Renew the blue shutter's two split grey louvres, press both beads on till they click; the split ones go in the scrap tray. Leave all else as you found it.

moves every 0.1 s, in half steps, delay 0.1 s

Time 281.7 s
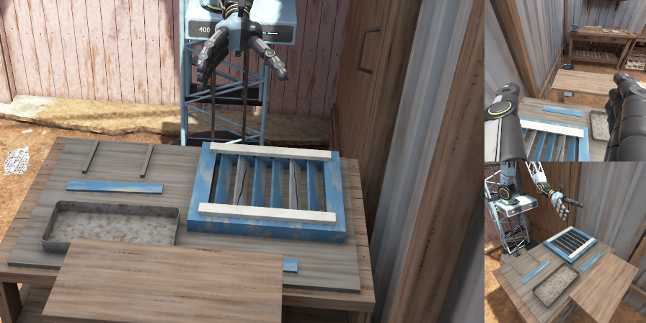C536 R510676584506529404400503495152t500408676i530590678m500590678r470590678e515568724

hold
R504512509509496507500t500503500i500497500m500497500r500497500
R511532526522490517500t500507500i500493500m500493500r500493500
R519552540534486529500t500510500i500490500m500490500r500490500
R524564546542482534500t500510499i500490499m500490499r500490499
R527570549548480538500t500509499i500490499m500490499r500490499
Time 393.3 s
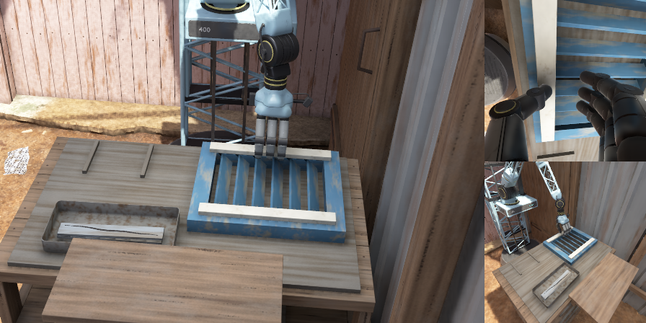C536 R534753623499599485493485401045t500465676i530533678m500533678r470533678e509587689

R500504500
R500508500
R500512500
R500510500
R500514500
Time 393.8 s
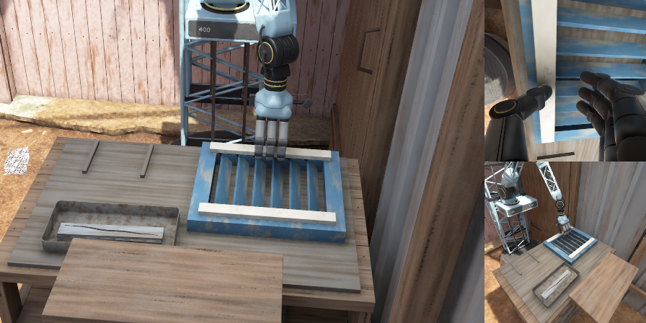C536 R534754623499599485493485401044t500465676i530533678m500533678r470533678e509587688

R499518498
R499522498
R498524496
R499502498500500500500t500498502
R498500496498500501500t500497503
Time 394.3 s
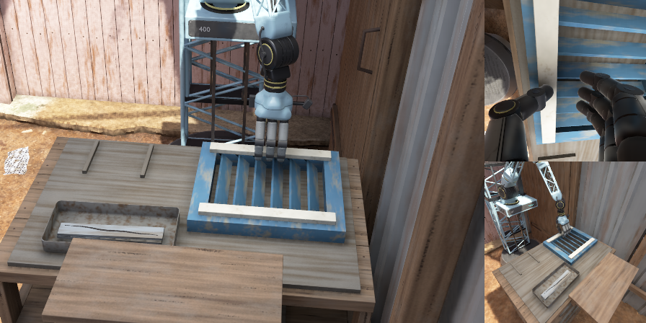C536 R534755624499599487493487401042t500467674i530533678m500533678r470533678e508588687

Rt500497502
hold
R500504500496500500500
hold
hold
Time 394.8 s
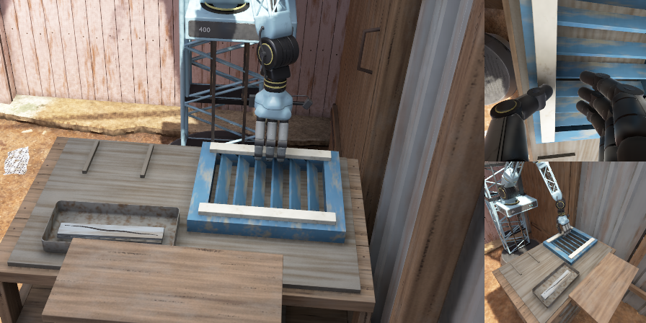C536 R534754623499599487493487401043t500466676i530533678m500533678r470533678e508588687

R499488498t500493501i500504500m500503500r500503500
R499464498496500500500t500489500i500507500m500507500r500507500
R492440508491500499500t500488500i500510500m500510500r500510500
R482426518488500498500t500489499i500511500m500511500r500512500
R468420528483500496500t500490499i500512500m500512500r500512500e470442590
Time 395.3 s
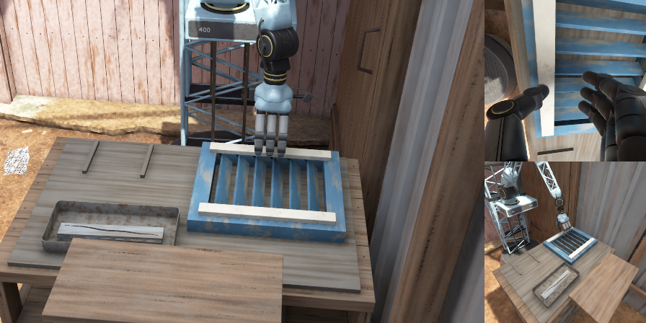C536 R533747624499599483493483402058t500458677i530538678m500538678r470538678e507583693

R460416534481500495500t500490500i500512500m500512500r500512500
R456416540479498496500t500489500i500512500m500512500r500512500
R458418539479498496500t500488500i500512500m500512500r500512500
R461428536481500495500t500487500i500512500m500512500r500512500
R467440529483500496500t500487500i500512500m500512500r500512500
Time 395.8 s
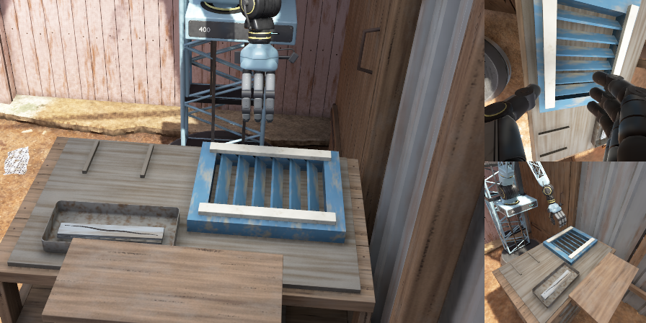C536 R523726632503594466493466406090t500443676i530556679m500556678r470556678e501568721

R479460517488500498500t500487500i500511500m500512500r500512500
R490482508t500488500i500511500m500512500r500511500
Rt500487500i500511500m500511500r500511500
Rt500488499i500512499m500511499r500511499
Rt500487499i500512499m500511499r500512499
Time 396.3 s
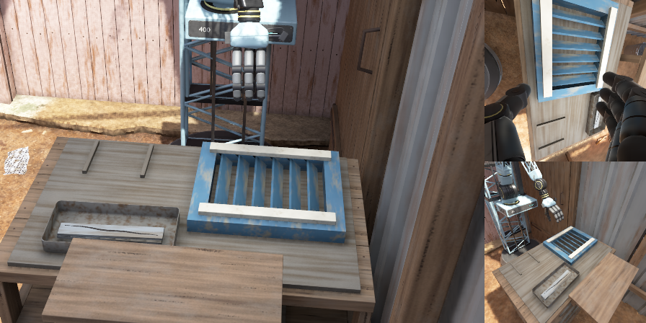C536 R518716636505590458492458410125t500425676i530573679m500574679r470574678e499564736

Rt500487500i500511500m500510500r500512500
Rt500489500i500508500m500507501r500510500
Ri500506500m500506500
hold
Ri500501500
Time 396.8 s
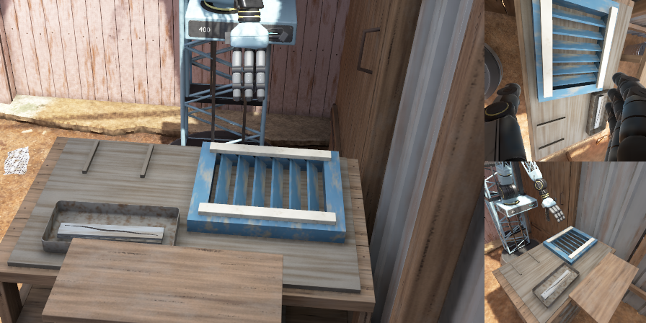C536 R518717636505591458492458409152t500408676i530589678m500588678r470590678e499564736

hold
hold
hold
hold
hold
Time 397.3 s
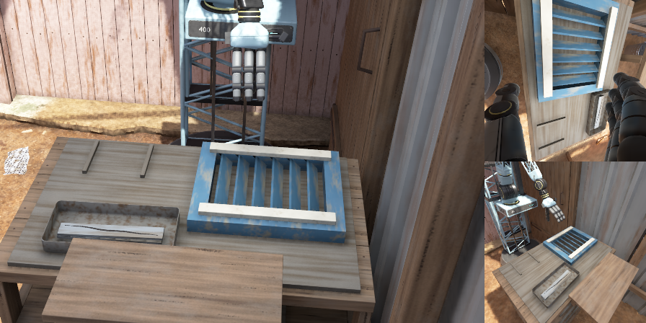C536 R518717636505591458492458409152t500407676i530590678m500590678r470591678e499564736

hold
hold
hold
hold
hold
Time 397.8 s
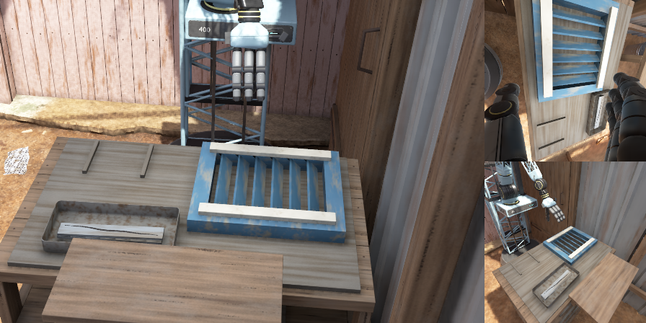C536 R518717636505591458492458409152t500407676i530590678m500590678r470591678e499564736

done
